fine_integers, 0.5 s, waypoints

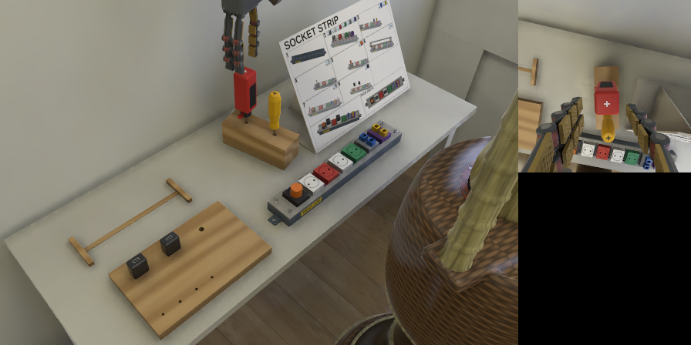R 602 253 271, 0 0 -100, 52 -85 0, 61. Base. Camera -268 649 879, 62 -31 -72, -44 -90 0
60165,25317,27103,-30202,-8523,-90,6121,0,0,0

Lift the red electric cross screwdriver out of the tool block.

60488,25092,23801,-30329,-8327,-169,6169,-11,22,0
